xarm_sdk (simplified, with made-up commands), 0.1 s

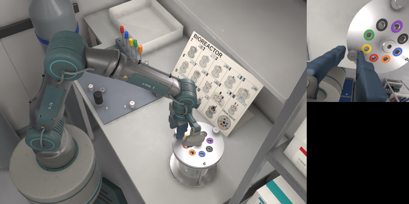R 317 -408 206, 0 0 -100, -52 -85 0, 34. Base. Camera -248 -668 1223, 50 34 -80, 56 -83 0
arm.set_servo_cartesian([316.6, -408.2, 205.7, -179.9, -0.2, -31.4])
arm.set_gripper_position(322)
base.move(0.0, 0.0, 0.0)

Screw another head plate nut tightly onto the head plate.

arm.set_servo_cartesian([323.1, -410.8, 206.2, -179.9, -0.1, -3.5])
arm.set_gripper_position(369)
base.move(0.0, -0.2, 0.0)
